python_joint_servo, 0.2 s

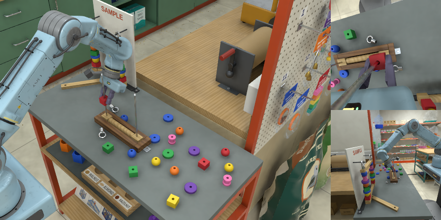R joints -9 54 4 80 -24 90 -16, 562 121 117, -50 0 -87, 0 100 0, 29. Torso joints 576. Camera -66 -765 963, 57 51 -65, 68 -73 2
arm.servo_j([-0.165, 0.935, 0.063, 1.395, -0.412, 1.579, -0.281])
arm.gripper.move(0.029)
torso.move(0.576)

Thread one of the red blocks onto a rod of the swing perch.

arm.servo_j([-0.166, 1.000, 0.061, 1.398, -0.379, 1.488, -0.249])
arm.gripper.move(0.000)
